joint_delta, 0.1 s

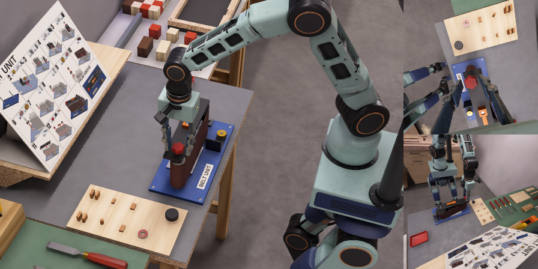R joints -30 26 -20 108 11 48 93, 478 107 167, 0 0 -100, 100 1 0, 47. Torso joints 404. Base. Camera 96 1234 1400, 19 -68 -71, -95 -30 3

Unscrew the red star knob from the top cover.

R448511433499542508760500 B500500500
